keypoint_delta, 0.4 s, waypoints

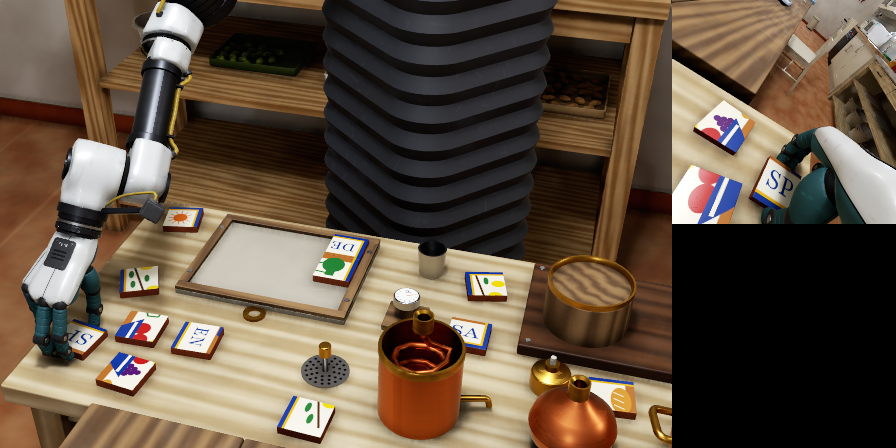R -348 804 938, 0 100 -1, -41 0 -91, 51, tips 15 12 125, 24 78 126, 6 78 125, -10 40 65, -21 39 58. Base. Camera 1579, 0 56 83, 100 0 0

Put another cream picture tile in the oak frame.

R504469501493500486506500515t500513499i499493499m500492498r500500496l501500496 B500500500
